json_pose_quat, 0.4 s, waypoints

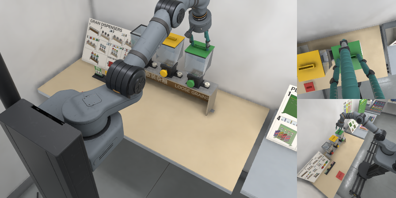R 818 -61 409, 40 1 -91, 47 -86 20, 77. Base. Camera -332 -500 1164, 60 40 -69, 55 -84 -1
{"arm": {"position": [0.818, -0.061, 0.409], "rotation": [0.050, 0.943, 0.261, 0.201], "gripper": 0.077}, "base": [0.000, 0.000, 0.000]}

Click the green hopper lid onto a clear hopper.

{"arm": {"position": [0.819, -0.061, 0.404], "rotation": [0.055, 0.945, 0.257, 0.195], "gripper": 0.067}}
